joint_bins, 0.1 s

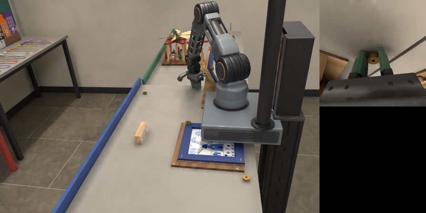R joints 61 47 106 -16 25 88, 256 -399 16, -8 -9 -99, 71 -70 0, 26. Torso joints 577. Base. Camera 98 1130 775, 22 -84 -50, -97 -20 -9

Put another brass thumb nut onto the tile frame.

127 127 128 128 128 129 51 128 128 128 128
